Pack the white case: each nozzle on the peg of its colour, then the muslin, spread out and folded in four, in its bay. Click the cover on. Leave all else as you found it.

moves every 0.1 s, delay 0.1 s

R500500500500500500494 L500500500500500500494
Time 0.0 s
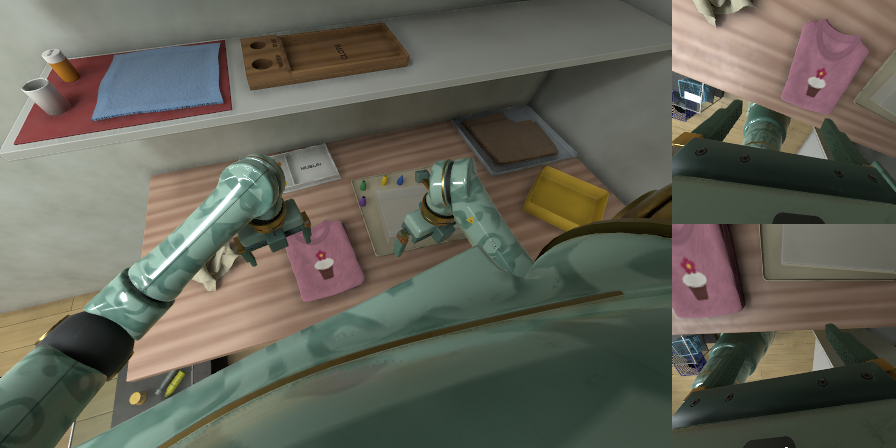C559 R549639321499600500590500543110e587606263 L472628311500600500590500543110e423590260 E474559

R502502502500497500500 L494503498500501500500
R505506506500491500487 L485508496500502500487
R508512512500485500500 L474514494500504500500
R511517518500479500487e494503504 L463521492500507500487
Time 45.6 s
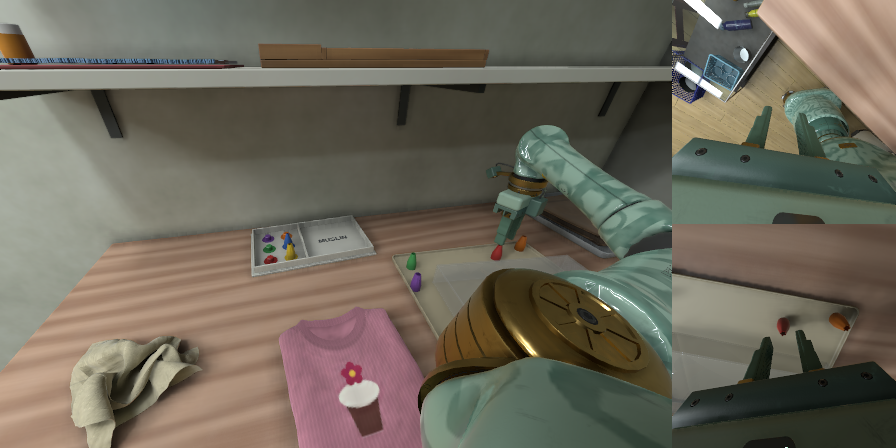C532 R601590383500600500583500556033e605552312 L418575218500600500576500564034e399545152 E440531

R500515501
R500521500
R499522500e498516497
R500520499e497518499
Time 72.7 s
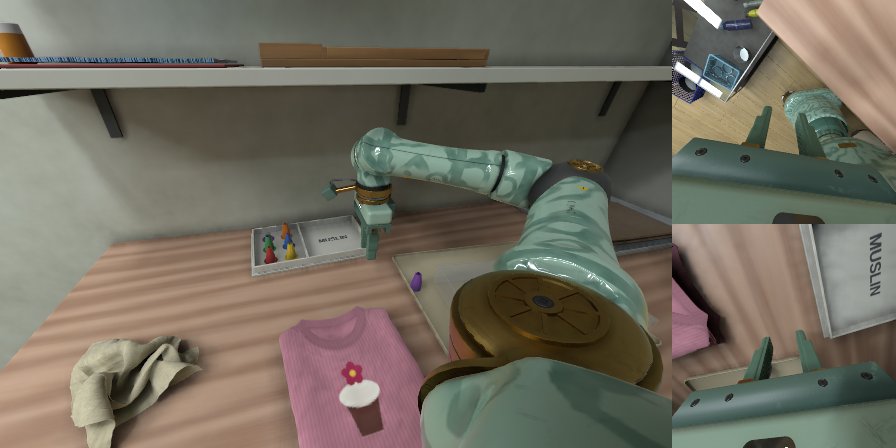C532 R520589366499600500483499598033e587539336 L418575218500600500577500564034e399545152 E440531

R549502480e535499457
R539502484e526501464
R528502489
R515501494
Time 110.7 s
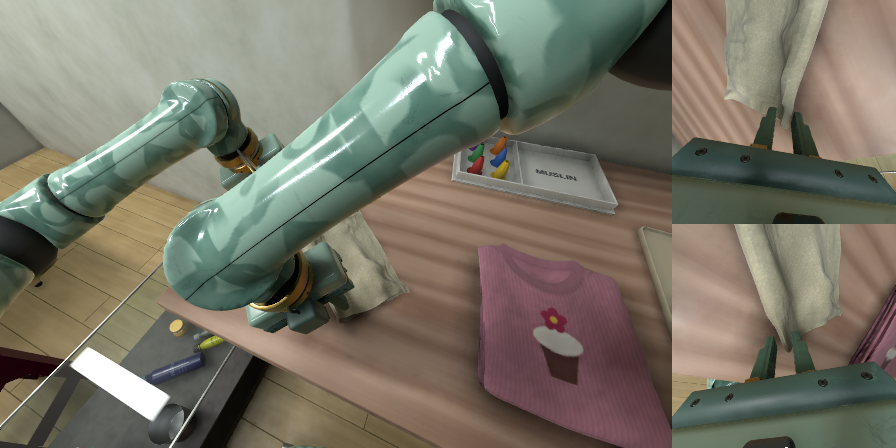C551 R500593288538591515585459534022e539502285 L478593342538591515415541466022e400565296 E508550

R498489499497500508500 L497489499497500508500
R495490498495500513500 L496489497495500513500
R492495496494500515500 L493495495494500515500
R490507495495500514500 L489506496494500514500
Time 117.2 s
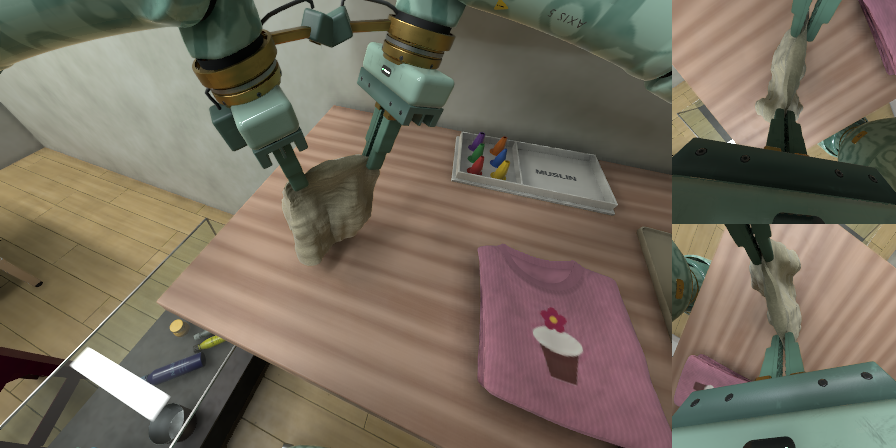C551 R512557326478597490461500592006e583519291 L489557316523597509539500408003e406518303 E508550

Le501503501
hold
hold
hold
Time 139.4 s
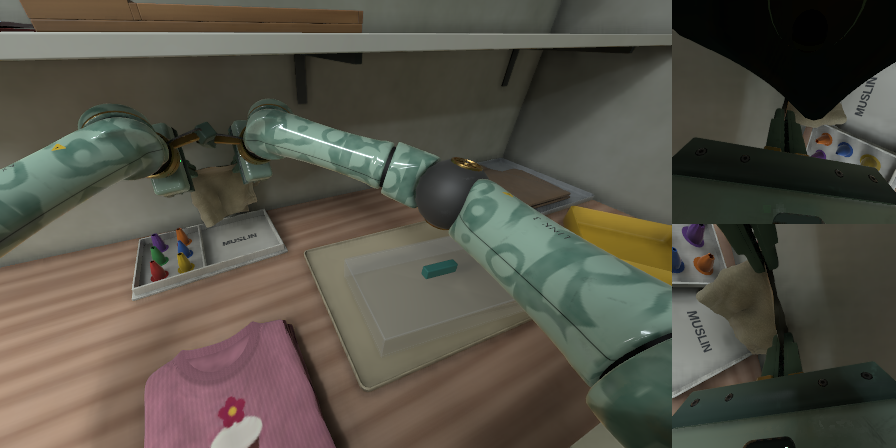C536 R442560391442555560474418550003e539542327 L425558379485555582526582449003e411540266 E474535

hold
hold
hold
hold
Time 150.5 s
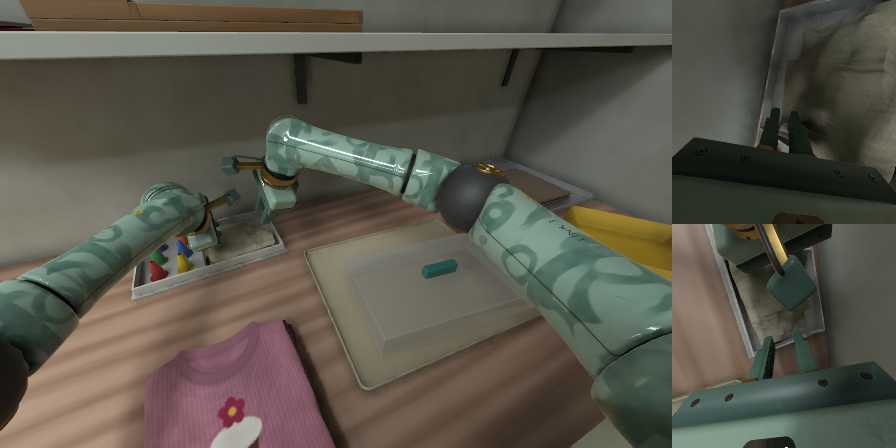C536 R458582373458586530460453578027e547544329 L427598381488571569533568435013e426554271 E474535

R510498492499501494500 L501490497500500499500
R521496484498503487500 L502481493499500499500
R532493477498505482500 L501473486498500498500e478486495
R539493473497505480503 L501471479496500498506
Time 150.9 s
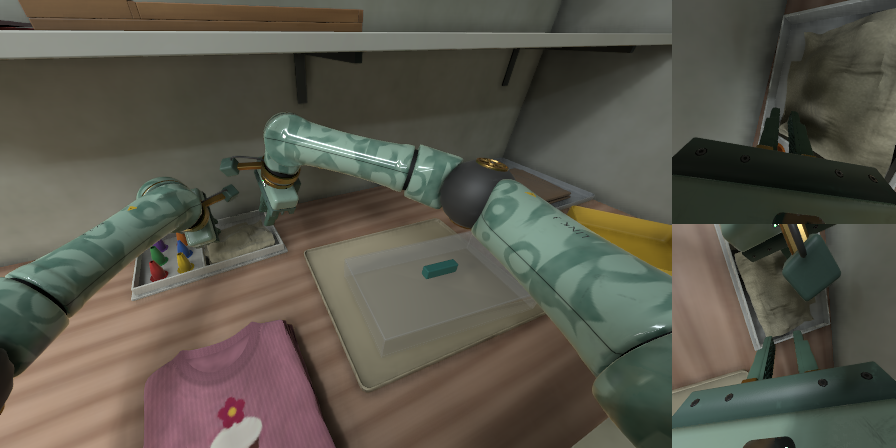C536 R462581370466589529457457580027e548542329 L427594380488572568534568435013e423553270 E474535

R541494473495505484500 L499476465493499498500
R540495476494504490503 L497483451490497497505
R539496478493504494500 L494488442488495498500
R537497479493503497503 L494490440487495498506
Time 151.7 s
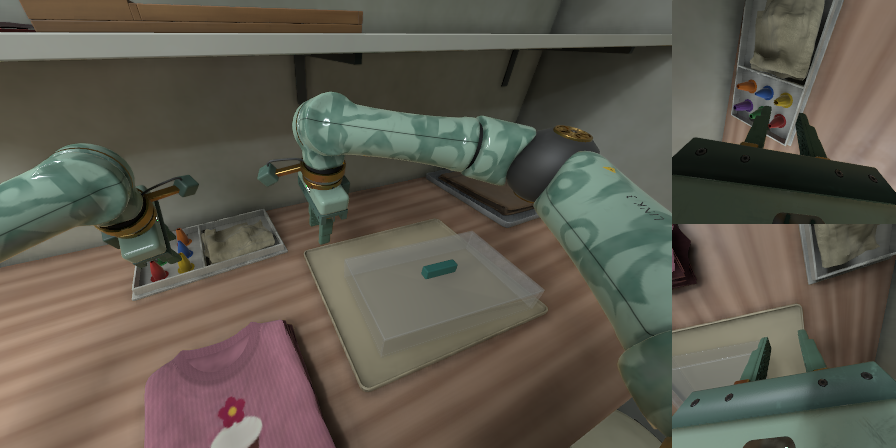C536 R493578352492598518458480589039e569532328 L424581341487588547545547424035e394543253 E474535

R537497483494503498500 L492493440487496497500
R538498485495503498503 L491494441488496497500
R539499486495503498500 L489496439489496497500
R539499488496503498500 L487496440489497497500
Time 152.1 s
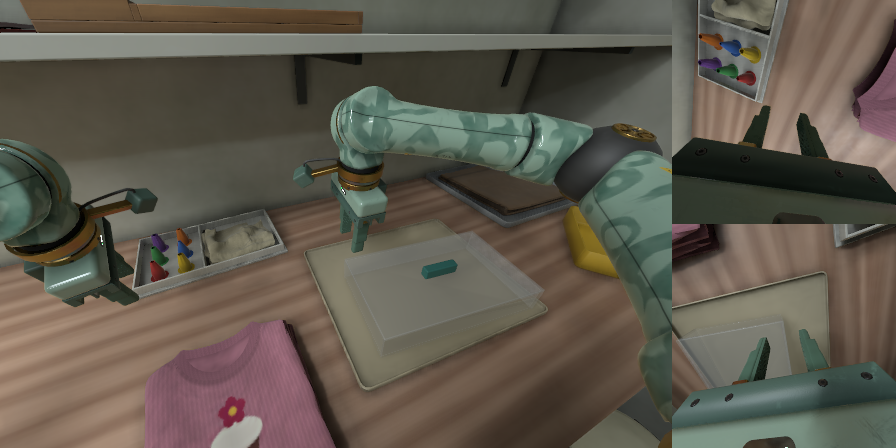C536 R509577346495599511462488592042e582531324 L421578316489595530551532420038e384536241 E474535

R540499489496503499500 L486497441489497496500
R541500490496503499500 L485497442490497496500
R541501491496503498500 L485498441491497496500
R540500492497503498500 L485498441491497496500
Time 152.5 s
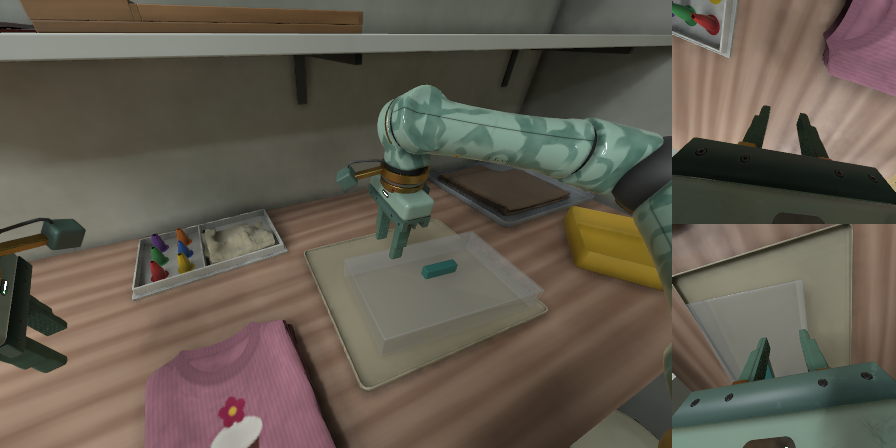C536 R525577341497600506466494594042e596532318 L415577291492598517556518419038e376532224 E474535

R540500492497503499500 L485498442491498495500
R538500492497503499500 L486497445491498496500
R530500493497503499500 L489498456492498497500
R521500495 L492499470494499498500
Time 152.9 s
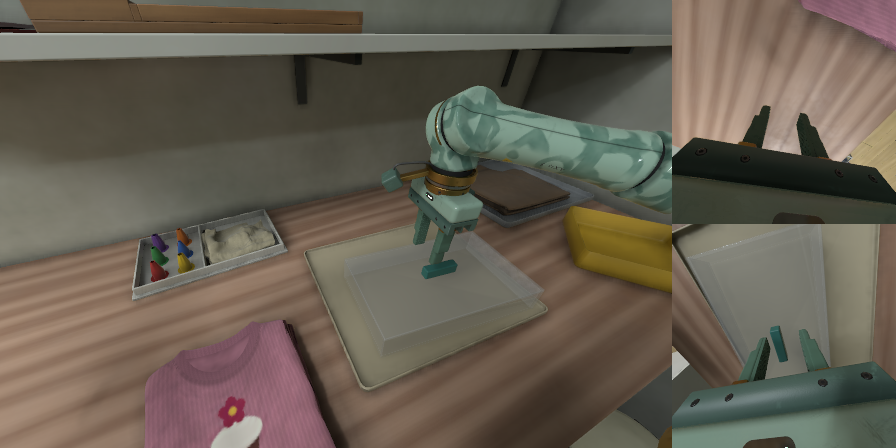C536 R542578338499600502470498595042e609535309 L408576267498600506559506420038e371532203 E474535

R511500498 L496499484
R504500499500500499500 L499499494
hold
hold
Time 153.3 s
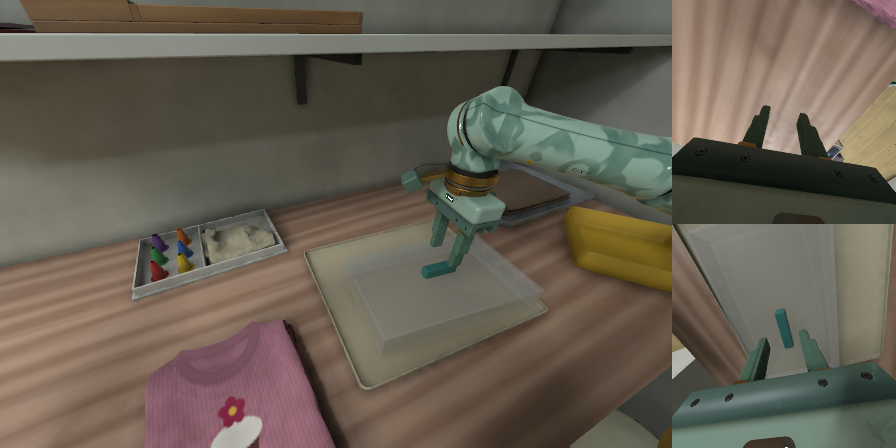C536 R548578337500600500471499596042e612536306 L406576259499600501560501420038e371532196 E474535

hold
hold
R501506501500499500500
R501514502500498500500
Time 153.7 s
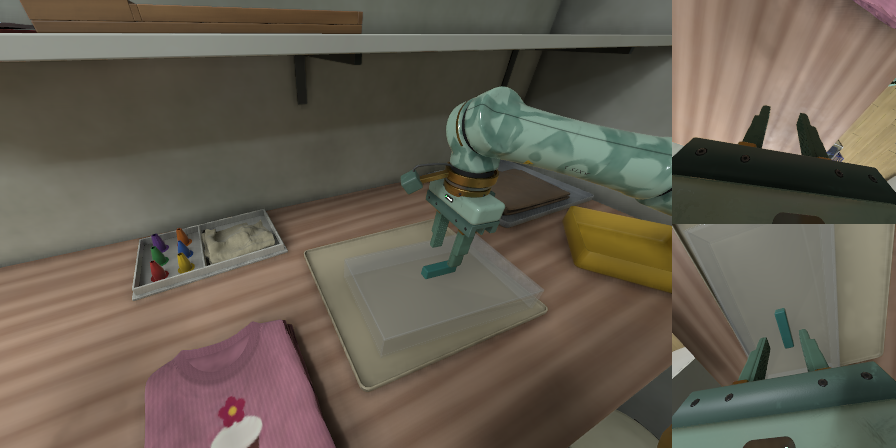C536 R548578337500600500471500596042e612536306 L406576259500600500560501420038e371532196 E474535

R501518502500498500500
R501518500
R501516499
R500514500
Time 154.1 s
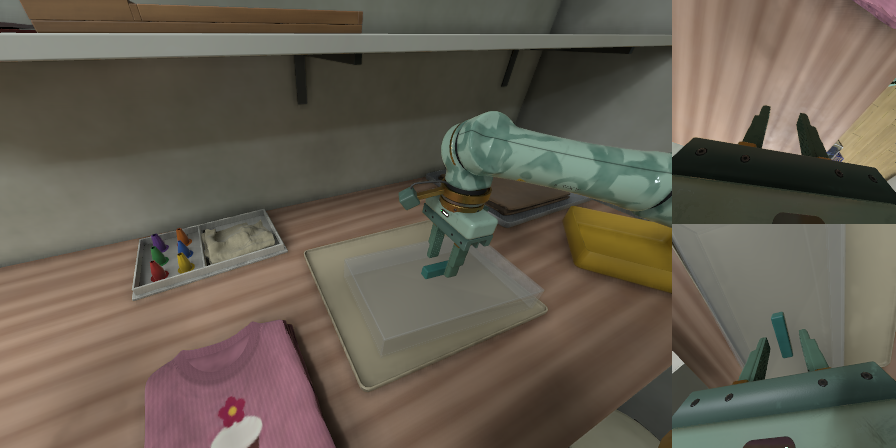C536 R548586338500600500469500595042e613538306 L406576259500600500560501420038e371532196 E474535

R500508500
hold
hold
R500499500500500500460
R500499500500500500460
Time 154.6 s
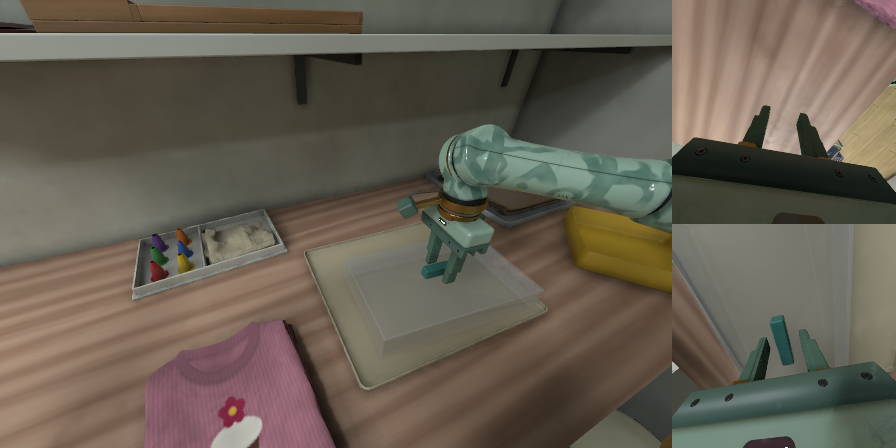C536 R548589338500600500469500595042e613539306 L406576259500600500560501420038e371532196 E474535

R500500500500500500460
R500500499500500500484
hold
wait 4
R501492500
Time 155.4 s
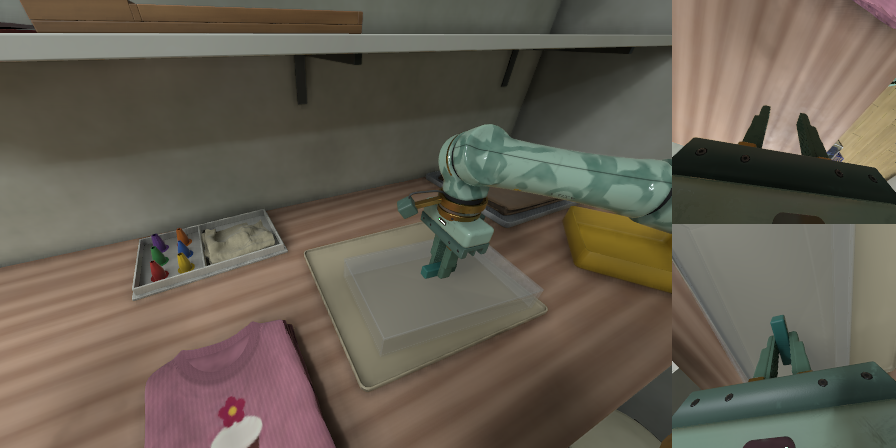C536 R548589338500600500469500595016e613539306 L406576259500600500560501420038e371532196 E474535

R500484498
R496475492500503500500
R493470483500506500500
R490473475500508500500
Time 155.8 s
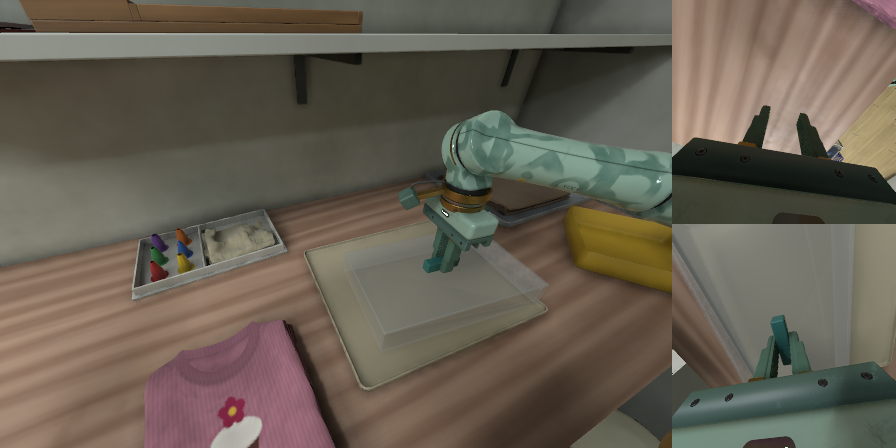C536 R547583337500600500471500596016e613537306 L406576259499600500560501420038e371532196 E474535

R489480471500510500500
R491487475499508500500e499490501
R493492482499506500500
R496495490
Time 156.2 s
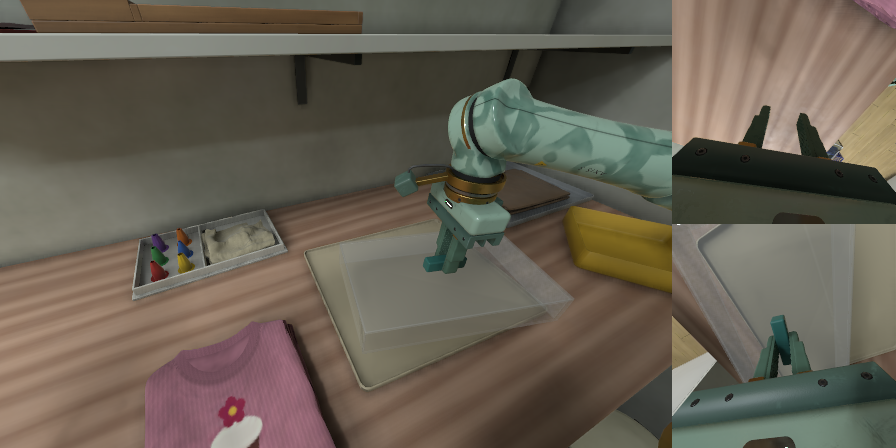C536 R543574326500600501483500598016e612533306 L406576259500600500560501420038e371532196 E474535

hold
hold
hold
B500500503
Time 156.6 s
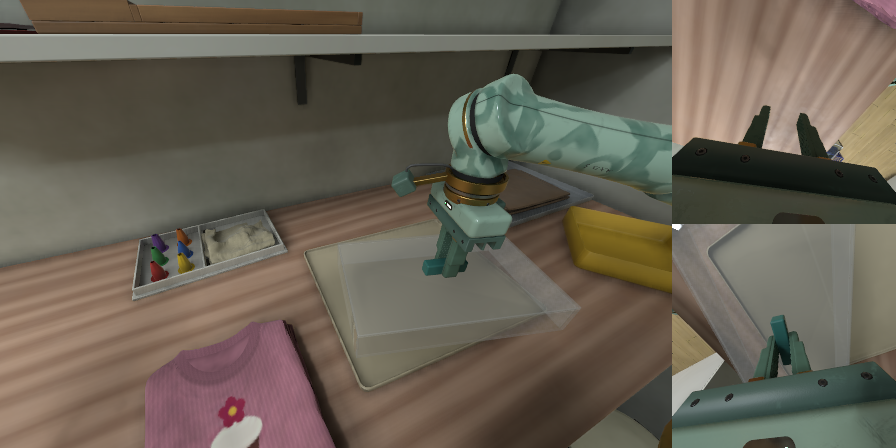C536 R542573324500600500486500599016e612532306 L406576259500600500560501420038e371532196 E474535

B500501512
B501502524
L499500499500499499500 B501502537
B501503550
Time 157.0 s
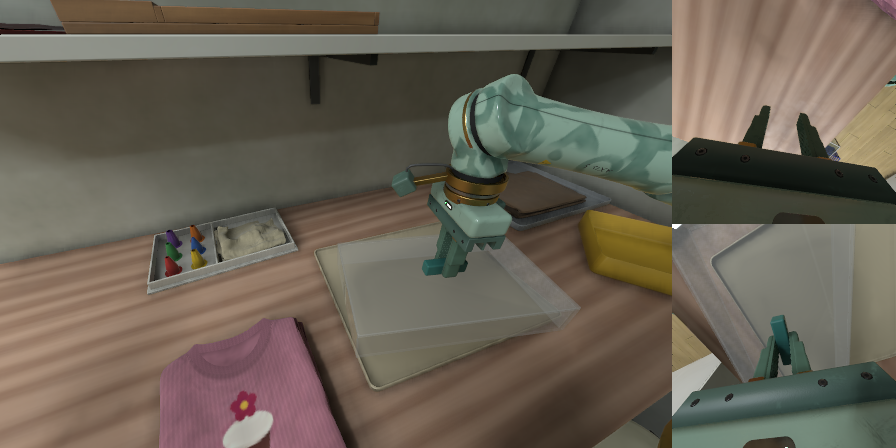C536 R542573324500600500486500599016e613532305 L406576259499600500560501420038e371532198 E474535

L500500499500500500500 B502504559
B502505567
B502505573
B502505576
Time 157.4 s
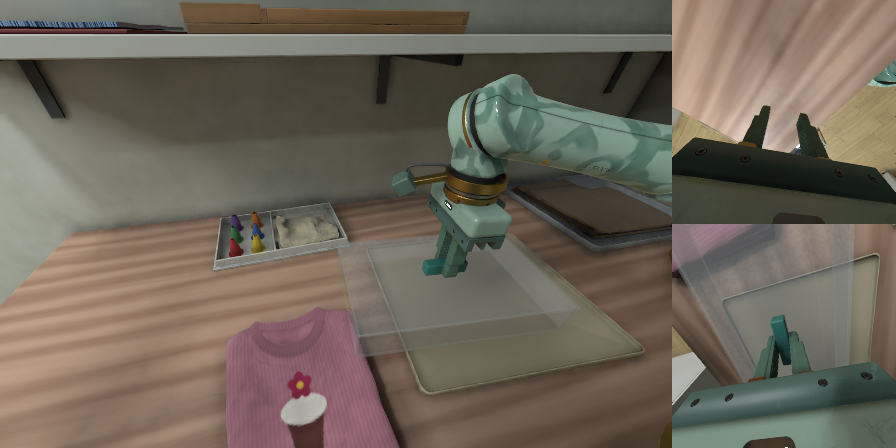C536 R542573324500600500486500599016e615532304 L406576259500600500561500421038e371532200 E474535

B502505577
B502505576
B502504571
B502504565
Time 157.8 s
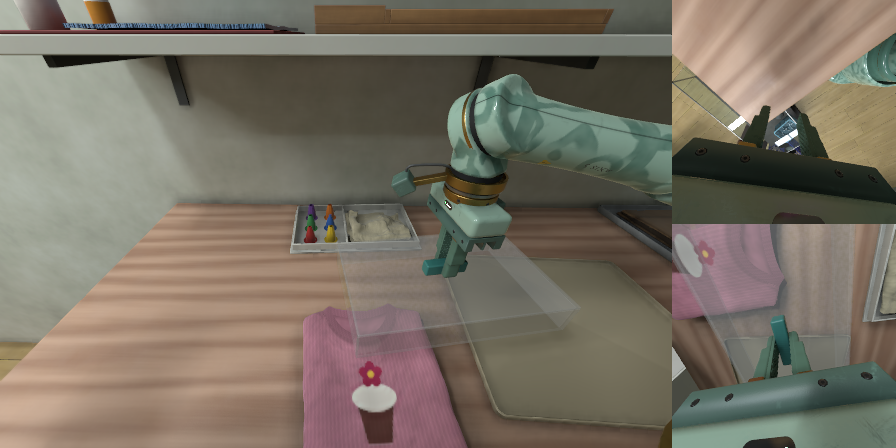C536 R542573324500600500486500599016e615532304 L406576259500600500561500420038e372532200 E474535

B501504557
B501503547
B501502535
B501502522
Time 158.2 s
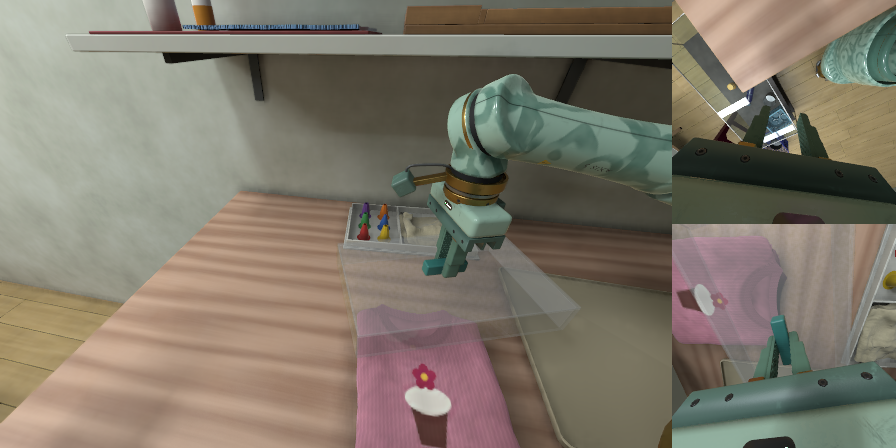C536 R542573324501600500486500599016e613532305 L406576259500600500561500420038e372532198 E474535

B500501510
hold
hold
hold
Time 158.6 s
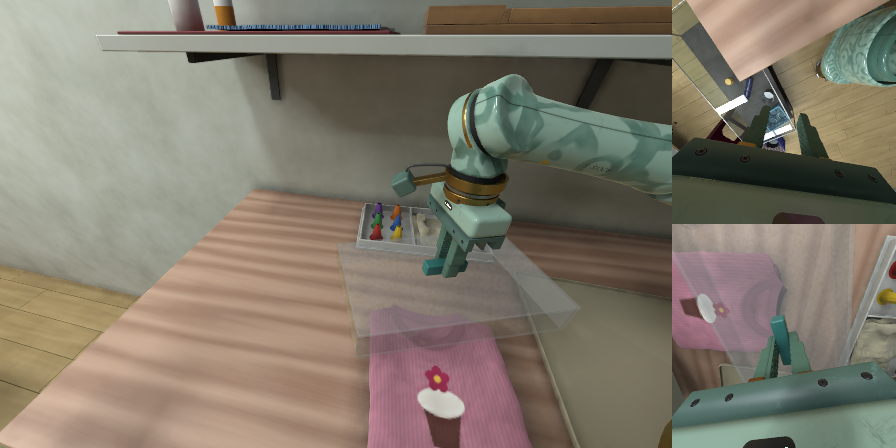C536 R542573324500600500486500599016e611532307 L406576259500600500561500420038e371532196 E474535

hold
hold
hold
R503501510500504500500
R505504522500509500500
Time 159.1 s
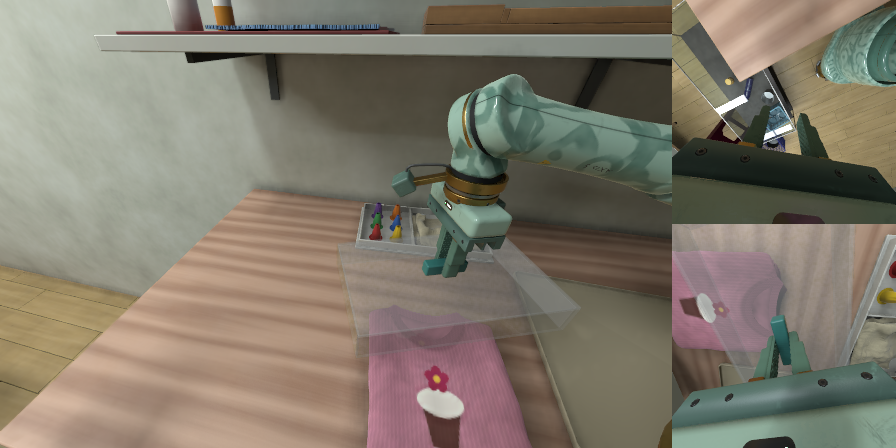C536 R542573324500600500486500599016e612532306 L406576259500600500561500420038e371532196 E474535

R507505534500512500500
R508504542501512500500
R509503547501510500500
R510501548501507500500
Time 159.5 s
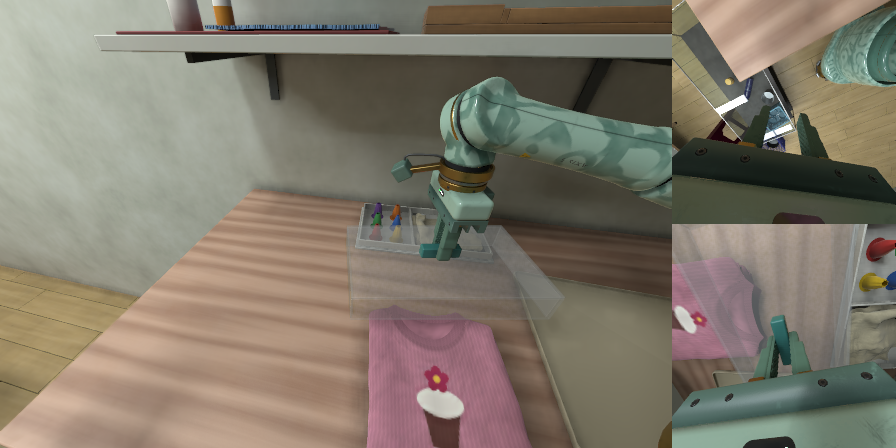C536 R545575337500600499501501600016e610533308 L406576259500600500561500420038e371532196 E474535

R510500549501506500500
R510499549501505500500
R510499550501504500500
R510499550501504500500
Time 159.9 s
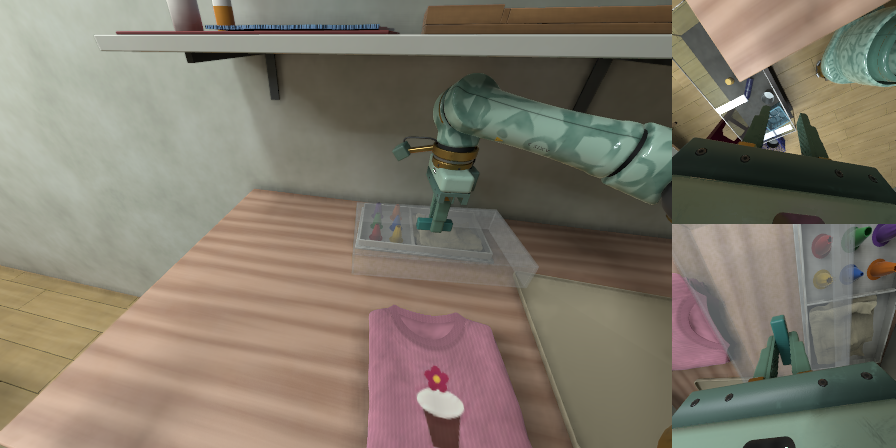C536 R549576358500600499510501599016e604533313 L406576259500600500561500420038e371532196 E474535

R510499550501504500500
R510499547501504500500
R508499539502504500500
R505498528
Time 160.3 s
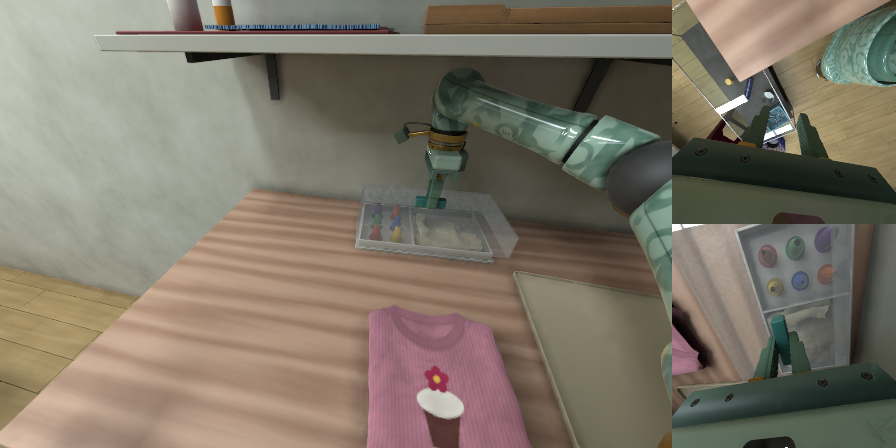C536 R553576379499600499516502599016e593533320 L406576259500600500561500420038e371532196 E474535

R503498514501501499500
hold
hold
hold
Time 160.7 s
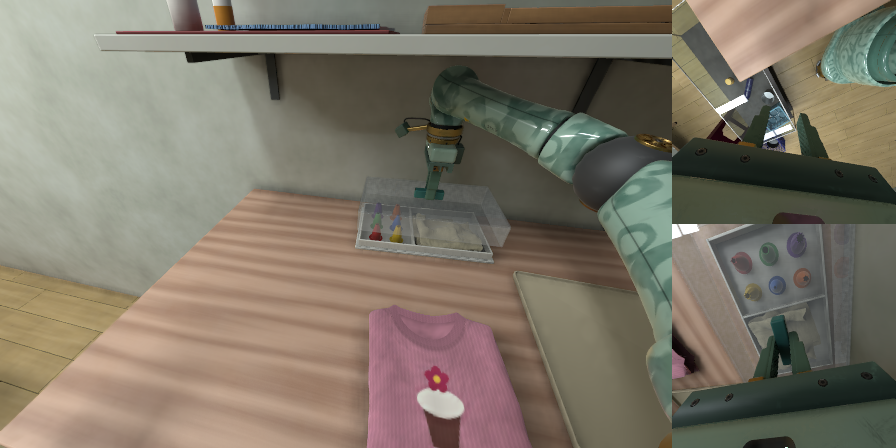C536 R554576387500600500519500598016e587533323 L406576259500600500561500420038e371532196 E474535

hold
R502504497503499501500
R504510495505498502500
R505514495505498502500
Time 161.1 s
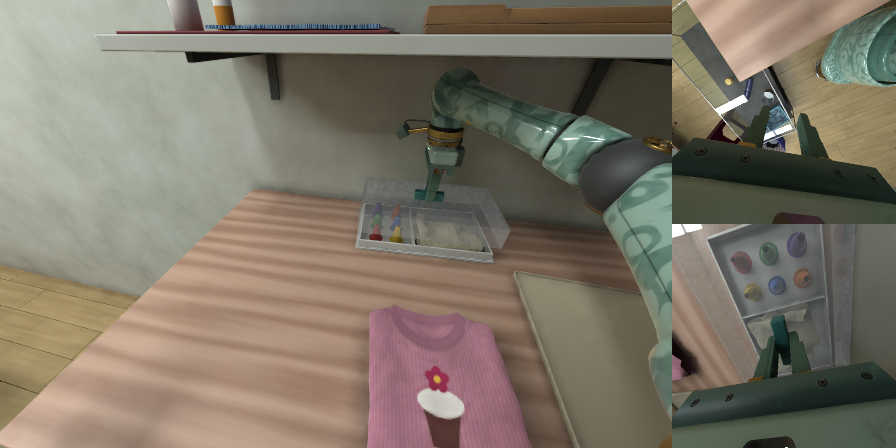C536 R555578386500600503518497598016e589534322 L406576259500600500561500420038e371532196 E474535

R502514498503499502500
R498510502
R496505505
R496501505
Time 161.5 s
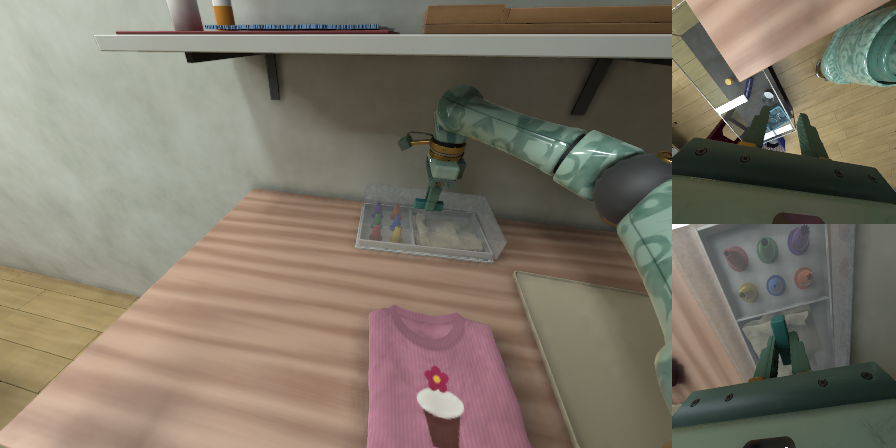C536 R555583386497600506516494598016e593537320 L406576259500600500561500420038e371532196 E474535

R497501505499500499500
R498503504498501499500
R499504503498501499500
R499504502498501499500
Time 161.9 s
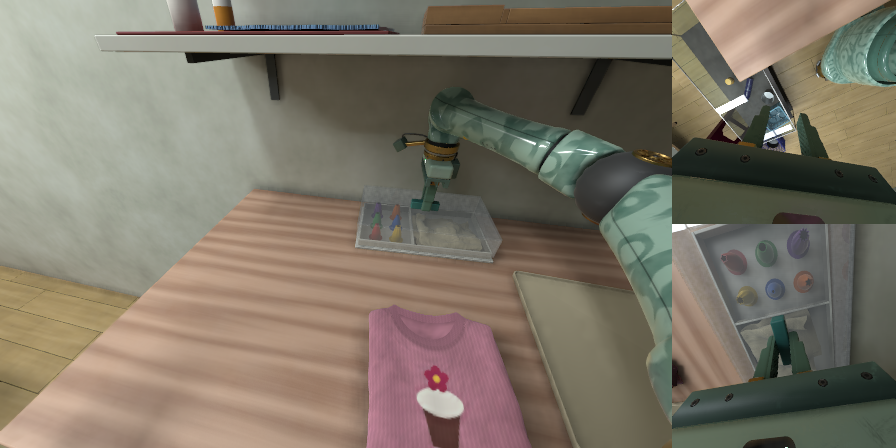C536 R554585388498600503516498599016e589538322 L406576259500600500561500420038e371532196 E474535

R499505502499501499500
R500507501499501499500
R501507500
R501505500
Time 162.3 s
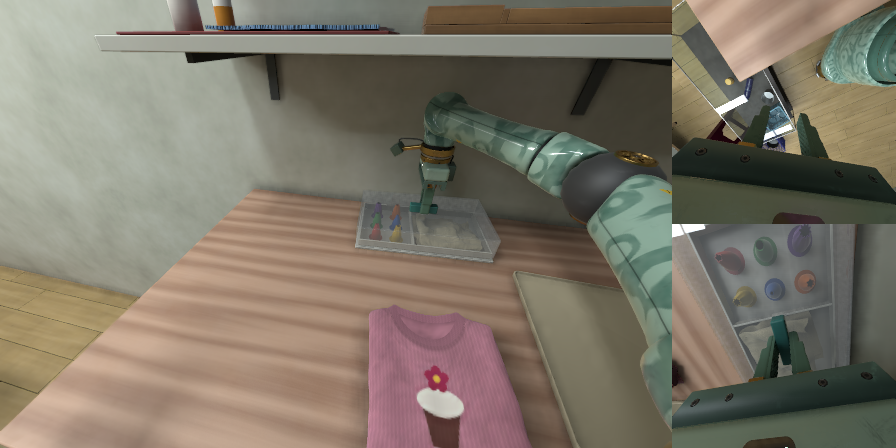C536 R553588389500600499516500599016e586538324 L406576259500600500561500420038e371532196 E474535

R501502499
R501502500500500500500
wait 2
R500504500e500498500
R500507500
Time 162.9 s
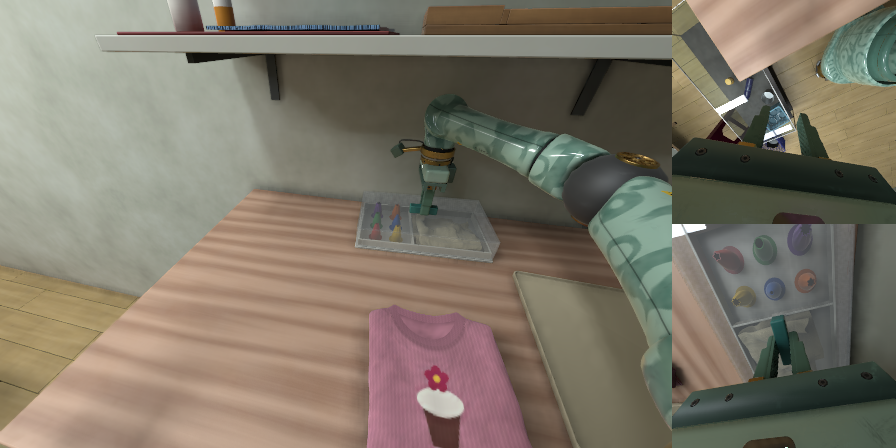C536 R554588389500600500516500599016e587539324 L406576259500600500561500420038e371532197 E474535

R501510500
R501512500
R501515500
R501516500
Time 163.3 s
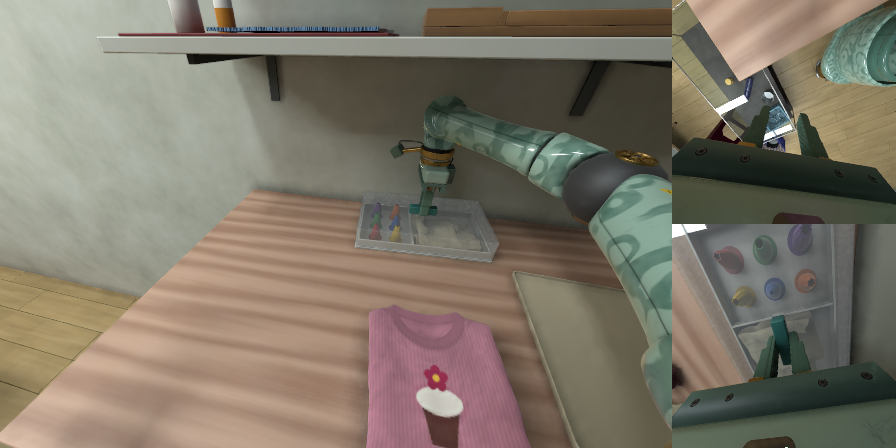C536 R554589389500600500516500599016e586539324 L406576259500600500561500420038e371532197 E474535

R501517500
hold
hold
R501510500
R501504500
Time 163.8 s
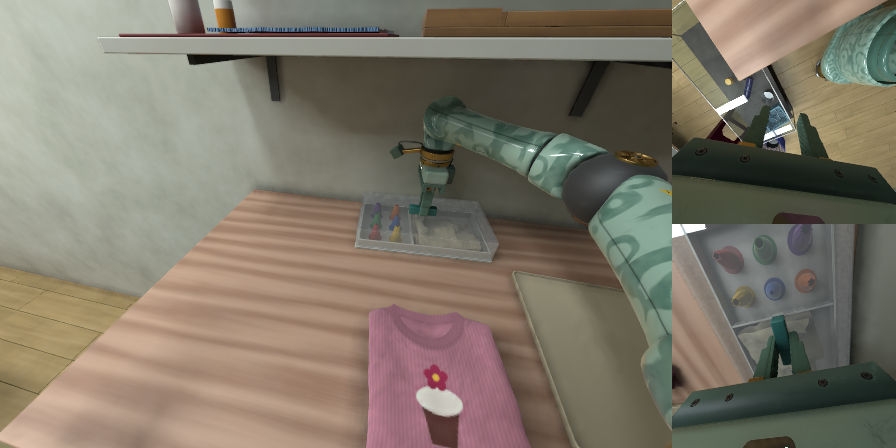C536 R554589389500600501516499599016e586539325 L406576260500600500561500420038e371532197 E474535

R501497500
R501492500
R500491500
hold
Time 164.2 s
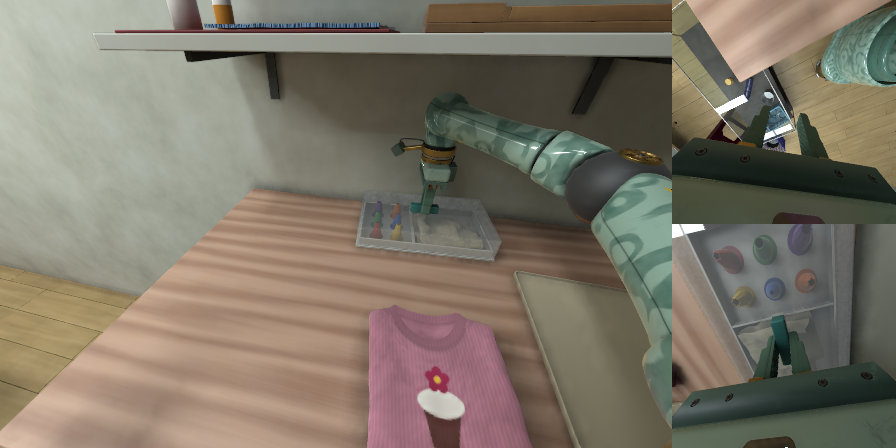C536 R554587388500600500516500599016e587538323 L406576259500600500561500420038e371532196 E474535

hold
R500497499
hold
R500500499
R500504499500500500524
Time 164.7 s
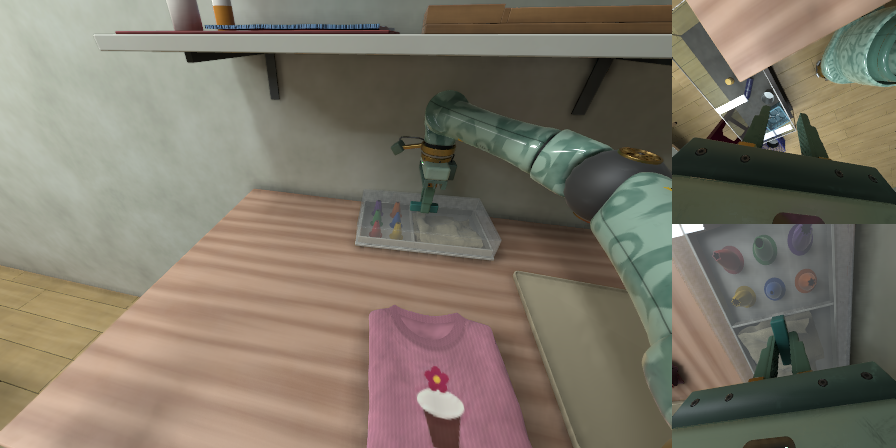C536 R553587388500600500516500599016e586537323 L406576259500600500561500420038e371532196 E474535

hold
hold
hold
R501499499
R501491499
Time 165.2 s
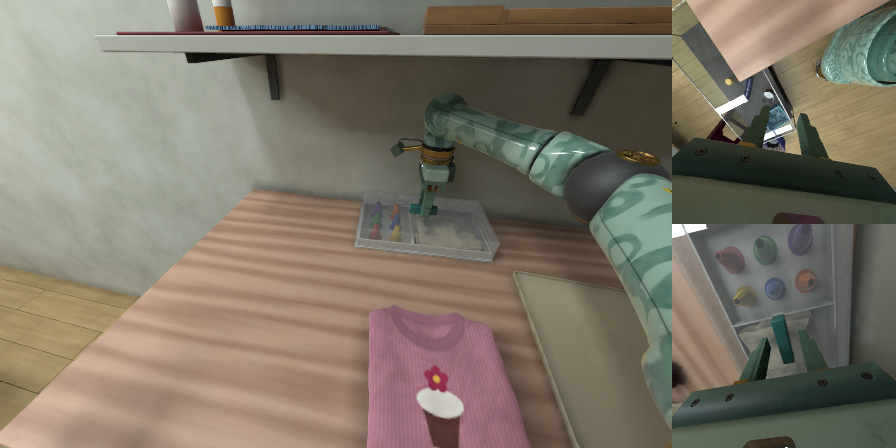C536 R553588389500600500516500599040e586538324 L406576259500600500561500420038e371532196 E474535

R500481498
R498472493
R496470485
R493479470
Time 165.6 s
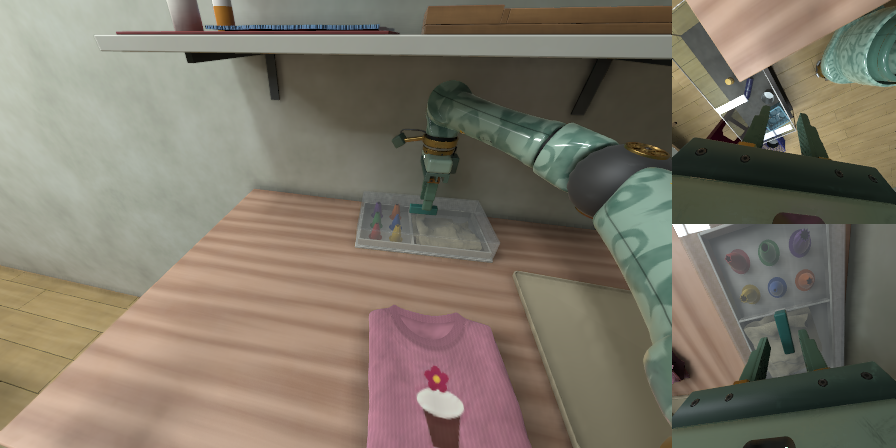C536 R553581387500600500516500599040e587535323 L406576259500600500561500420038e371532196 E474535

R490492458
R488499451
R487501450
R487500450
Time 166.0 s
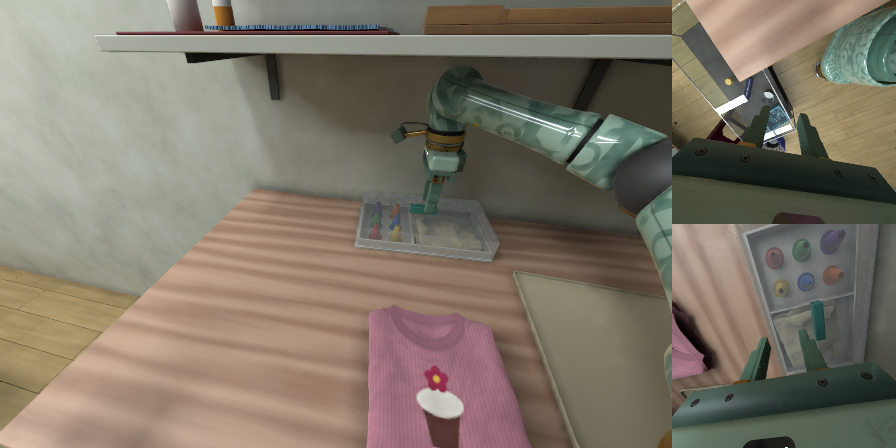C536 R549575372500600501516499599040e597533318 L406576259500600500561500420038e371532196 E474535

R487500450
R488500452
R489500455
R491500465
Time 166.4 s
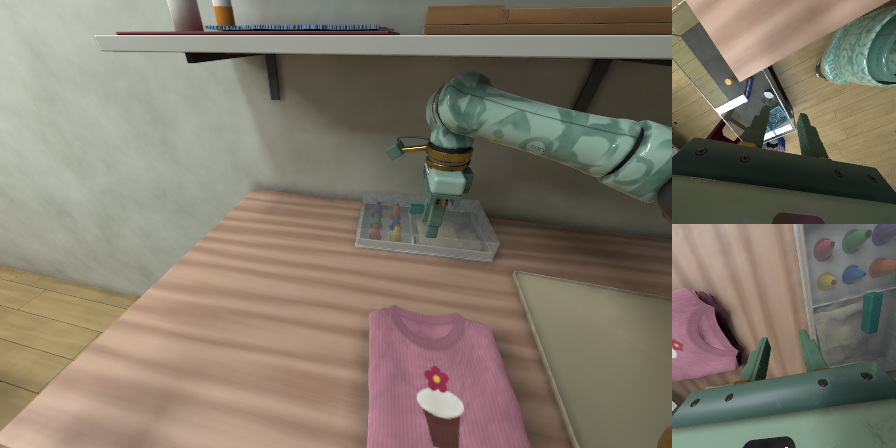C536 R544575351500600501516499599040e605533312 L406576259500600500561500420038e371532196 E474535

R494500476
R497500487
R499500495
hold
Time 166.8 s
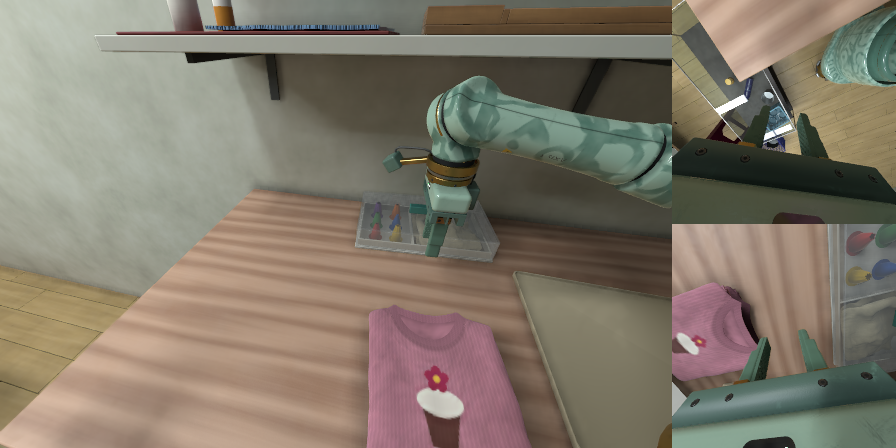C536 R542575340500600501516499599040e607533311 L406576259500600500561500420038e371532196 E474535

hold
hold
hold
hold
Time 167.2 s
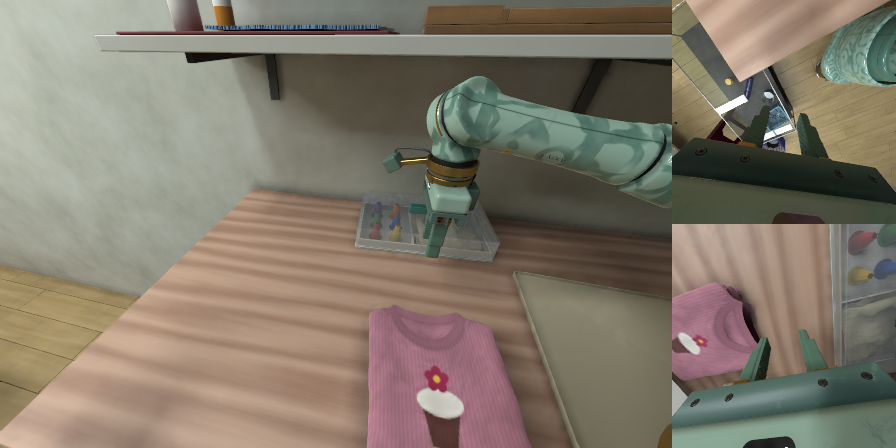C536 R541576340500600500516500599040e607533311 L406576259500600500561500420038e371532196 E474535

hold
hold
hold
hold
